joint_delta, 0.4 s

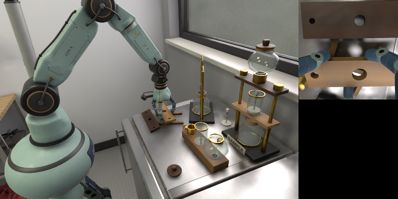R joints -8 36 108 -2 32 -48, 472 64 47, 0 0 -100, 54 84 0, 68, tips 0 -41 146, 35 18 146, -39 23 147. Torso joints 314. Base. Camera 197 -715 589, 23 85 -48, 94 -32 -11

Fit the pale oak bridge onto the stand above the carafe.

R503409478504612511485t500504499i493501499m511494499 B500500500
